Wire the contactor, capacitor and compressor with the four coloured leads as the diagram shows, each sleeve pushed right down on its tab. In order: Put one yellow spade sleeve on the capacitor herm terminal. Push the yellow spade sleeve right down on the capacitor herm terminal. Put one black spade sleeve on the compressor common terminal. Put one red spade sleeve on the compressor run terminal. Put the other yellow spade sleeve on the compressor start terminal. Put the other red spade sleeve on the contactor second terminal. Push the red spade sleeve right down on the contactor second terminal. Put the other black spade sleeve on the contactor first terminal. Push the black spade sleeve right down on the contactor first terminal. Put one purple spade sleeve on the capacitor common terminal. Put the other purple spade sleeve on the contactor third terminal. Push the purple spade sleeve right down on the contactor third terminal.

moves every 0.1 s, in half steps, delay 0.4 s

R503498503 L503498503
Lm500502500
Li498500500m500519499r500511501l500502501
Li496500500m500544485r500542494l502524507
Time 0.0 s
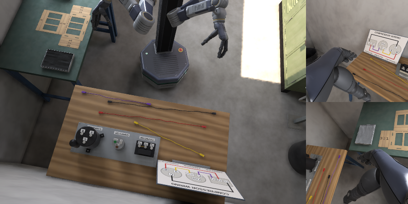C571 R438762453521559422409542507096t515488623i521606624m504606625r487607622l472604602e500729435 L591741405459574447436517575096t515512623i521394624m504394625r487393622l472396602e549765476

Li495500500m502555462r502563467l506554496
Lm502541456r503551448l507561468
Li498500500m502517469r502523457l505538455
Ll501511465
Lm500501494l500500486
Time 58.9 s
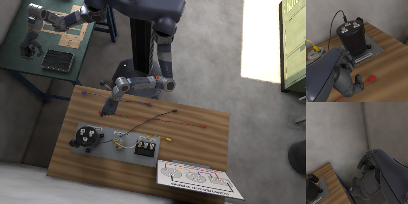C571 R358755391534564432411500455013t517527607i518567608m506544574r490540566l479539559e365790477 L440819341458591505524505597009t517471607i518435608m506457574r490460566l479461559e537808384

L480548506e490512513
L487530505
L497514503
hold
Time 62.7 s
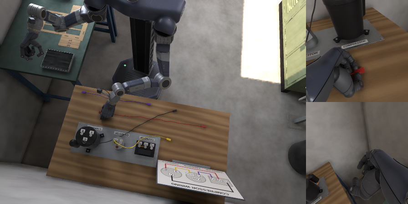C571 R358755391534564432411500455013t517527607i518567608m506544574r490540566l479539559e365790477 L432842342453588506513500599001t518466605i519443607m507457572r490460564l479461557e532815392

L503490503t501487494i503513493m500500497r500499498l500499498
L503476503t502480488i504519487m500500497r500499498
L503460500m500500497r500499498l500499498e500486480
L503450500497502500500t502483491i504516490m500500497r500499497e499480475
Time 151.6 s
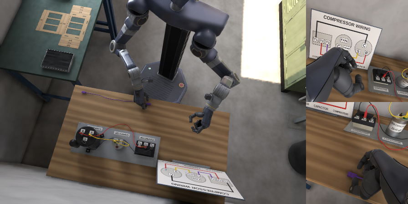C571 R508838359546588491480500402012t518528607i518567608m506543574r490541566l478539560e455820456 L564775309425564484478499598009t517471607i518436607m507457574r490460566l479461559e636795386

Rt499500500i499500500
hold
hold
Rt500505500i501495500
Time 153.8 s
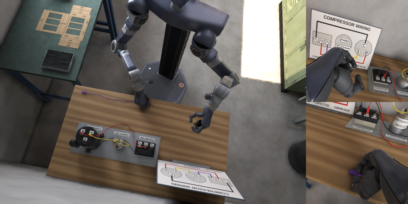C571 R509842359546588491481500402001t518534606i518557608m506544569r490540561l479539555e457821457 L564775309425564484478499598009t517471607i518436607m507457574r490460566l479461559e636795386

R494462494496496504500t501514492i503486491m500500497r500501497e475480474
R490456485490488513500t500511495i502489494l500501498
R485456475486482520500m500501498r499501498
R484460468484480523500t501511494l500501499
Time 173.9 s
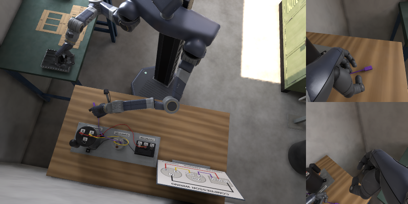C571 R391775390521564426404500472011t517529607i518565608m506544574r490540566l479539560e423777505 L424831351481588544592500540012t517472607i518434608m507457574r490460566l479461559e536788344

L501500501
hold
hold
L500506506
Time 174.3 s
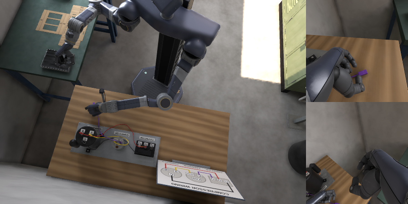C571 R392775390521564426404500472011t517529607i518565608m506544574r490540566l479539560e423777504 L420835354483588544593500537012t517472607i518434608m507457574r490460566l479461559e532788347

L497514511499502501500
L496522510
L499526504
L503522503
L503516503
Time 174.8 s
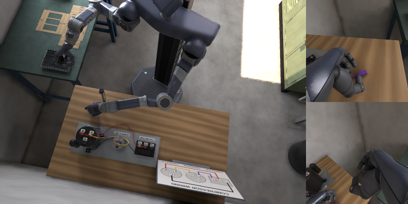C571 R392775390521564426404500472011t517529607i518565608m506544574r490540566l479539560e423777504 L419837354482588544593500537012t517472607i518434608m507457574r490460566l479461559e531789348

hold
hold
Lt499501501
hold
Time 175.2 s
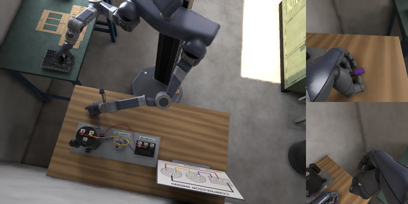C571 R391775390521564426404500472011t517529607i518565608m506544574r490540566l479539560e423777504 L419841355482588544593501537012t518472606i518434608m507457574r490460566l479461559e530791349

Lt499496501i500504501
hold
Li500505500
Lt499497500i500505500
L504508501i501505500
Lt499498500i500505500
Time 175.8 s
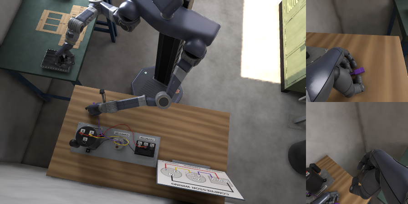C571 R392775390521564426404500472011t517529607i518565608m506544574r490540566l479539560e423777504 L418841355482588544593501537010t518471606i518436608m507457574r490460566l479461559e530791349

Lt499497500i500505500
Lt499496500i500505500
Lt499500500i500501500
Lt500498499i501503498m500500498r500499498l500500499
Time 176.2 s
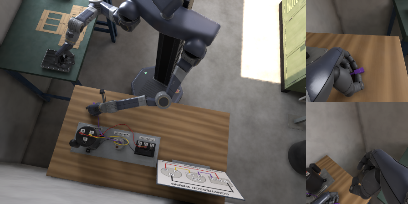C571 R392775390521564426404500472011t517529607i518565608m506544574r490540566l479539560e423777504 L418842355482588544593501537004t518468606i518441608m507457574r490460566l479461559e530791349

Lt500497498i501504497m500500497r500500497l501500497
Lm500500497r500500497
Lt499496499m500500497r500500497l501499497
Lm500500497r500500497
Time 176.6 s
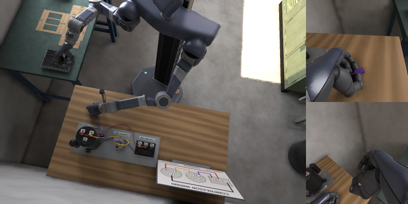C571 R392775390521564426404500472011t517529607i518565608m506544574r490540566l479539560e423777504 L418841355482588544593501537002t518467606i518443608m507457574r490460566l479461559e530791349

Lm500500497r500500497l500500498
Lm500500497r500500497l500500498
L504510501
L504512501i501505498m500500497r500499497l500499498
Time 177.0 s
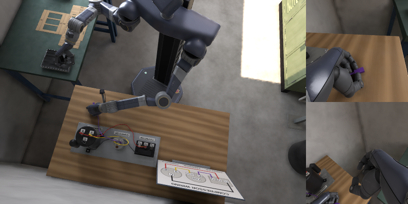C571 R392775390521564426404500472011t517529607i518565608m506544574r490540566l479539560e423777504 L418842355482588543593501537001t519466606i519443607m507457570r490460562l479460556e530791349

hold
hold
Lm500499498r499499499l500499498
hold
hold
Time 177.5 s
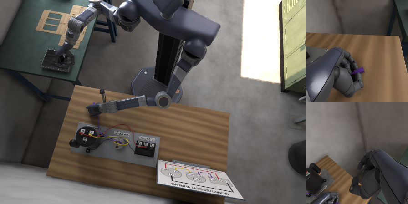C571 R392775390521564426404500472011t517529607i518565608m506544574r490540566l479539560e423777504 L418842355482588543593501537001t519466606i519443607m507457565r490459558l479459553e530791350

L504500501t499491496i501510495m500500501r500499500l500500501
L504484501t501484491i503516490r500499501
L504462501t502479487i505521485r500499500
L506444503497502500500t502483490i504518488m500499499r500499499l500500499
L513442501489512503500t501486493i503515491m500499498r500499498e507472479
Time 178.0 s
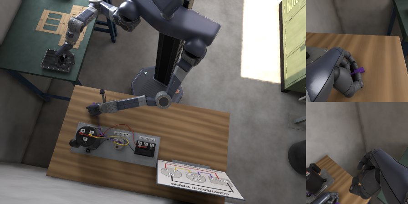C571 R392775390521564426404500472011t517529607i518565608m506544574r490540566l479539560e423778504 L418842355482588543593501537001t518466606i519443608m507456563r490458557l478458551e530791350

L521444498480520506500t500490495i502511494
L537442496476524508500
L551442493473526508500
L565442487473526508500t501488494i503512492
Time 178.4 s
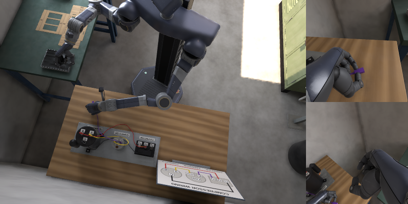C571 R392775390521564426404500472011t517529607i518565608m506544574r490540566l479539560e423777505 L419832355483590541594503533001t518466606i519443608m507455563r490457556l478458551e532787346

L575446486475526506500t501486493i503514491e563484469
L580452485475526506500t502484491i504516489e569484472
L585456484475526506500t502482489i504518487e573490479
L583466483475526506500t503480487i505520485e572498486
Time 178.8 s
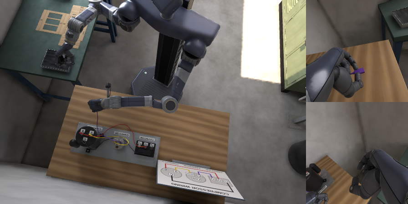C571 R391775390521564426404500472011t517529607i518565608m506544574r490540566l479539560e423777504 L429820353484595525598513513001t518466606i518443609m507455562r490457555l478458551e541784339

L580476483475524506500t503478486i505522484e572502491
L575488483472516506500e569498494
L569494480469508504500e565498499
L569500477466502501500i505521483e565498501
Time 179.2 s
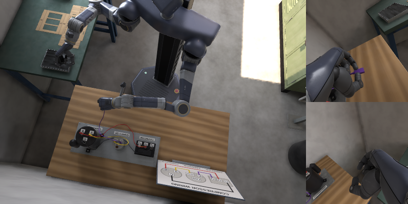C571 R392775390521564426404500472011t517529607i518565608m506544574r490540566l479539560e423777505 L447810348482598509598519491001t518466606i519443608m507455562r490457555l478458551e558782334

L572502472463498501500e569498506
L573502464463496501500e572500511
L573504459465494502500e571504518
L571506455465494502500e573506522
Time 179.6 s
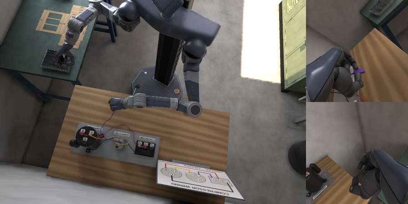C571 R392775390521564426404500472011t517529607i518565608m506544574r490540566l479539560e423778505 L462809342478597487596519479001t518466607i519444609m507455562r490457555l478458551e573782333

L568506452463496501500
L563506452463496501500
L557506452462496502500
L550508451462496502500t502479487i505520484
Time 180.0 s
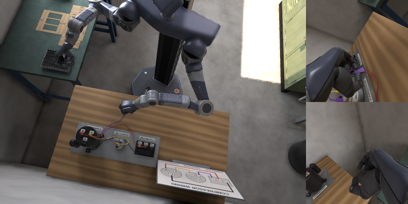C571 R392775390521564426404500472011t517529607i518565608m506544574r490540566l479539560e423778504 L478810332477589460596515478001t518466607i519444609m507455562r490457555l478458551e590783337

L543510450463494501500t501483490i503516488m500500499
L533512443465494499500t501488493i503513491r500499499l500499499
L525514436469494498500t500490494i502511492
L520520425474492498500l501500500
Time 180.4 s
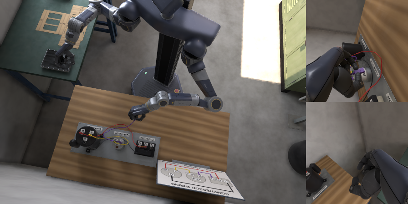C571 R392775390521564426404500472011t517529607i518565608m506544574r490540566l479539560e423778504 L490811320477573435597510477001t518466607i518444609m507455562r490457555l478458551e603787345

L512526418479492496500m500500501r500500501
L503524422483492495500
L497518434487494496500t501488494i501513491
L496514446t502485492i502515489
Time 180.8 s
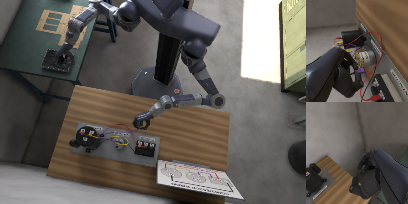C571 R392775390521564426404500472011t517529607i518565608m506544574r490540566l479539560e423778504 L496813304482556419598504480001t518466606i520444609m507455561r490456555l478457550e607792351

L495510459t501486493
L497504477499500501500t501490495i501511492
Li502511493
hold
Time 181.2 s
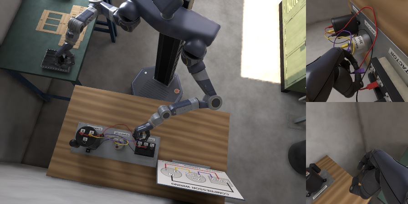C571 R392775390521564426404500472011t517529607i518565608m506544574r490540566l479539560e423778504 L496818289487548413599499484001t518466606i520444609m507455562r490456556l478458550e603793348

hold
hold
L503504500500498503500
L503508500499496504500
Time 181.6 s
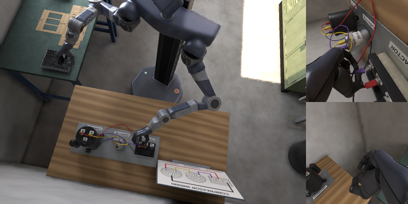C571 R392775390521564426404500472011t517529607i518565608m506544574r490540566l479539560e423778504 L495819286486548413599500484002t518466606i518444608m507455562r490456556l478458550e602792347

L503506500t500488494
L500504500
L501504501
L501506501
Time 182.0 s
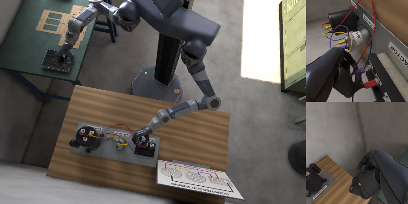C571 R392775390521564426404500472011t517529607i518565608m506544574r490540566l479539560e423778504 L495820286487547413599501486002t518466606i519444608m507455562r490456556l478458550e601795349

L503506500
L506508497i502513492
L508510497500500500500t502485492i503515491
L510512496t502483491i502517489
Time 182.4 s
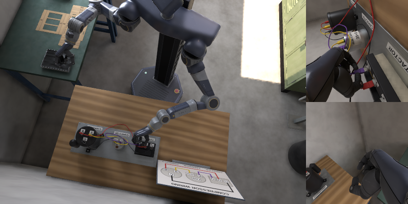C571 R392775390521564426404500472011t517529607i518565608m506544574r490540566l479539560e423778504 L495821285487547413599502486001t518466606i518443609m507455562r490456556l478458550e601796350

Lt503482489i501519487
L508510494t504480488i504521485
Lt504478485i504523482
hold
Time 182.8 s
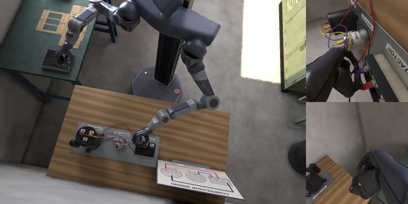C571 R391775390521564426404500472011t517529607i518565608m506544574r490540566l479539560e423778504 L495821285486547413599502485001t516465606i520443609m507455562r490456556l478458550e601797350

Lt505474482i506526479
L510514493502498504500t506472480i507528476
L510520493502498510500t506472479
L511526491502498513500i507529475
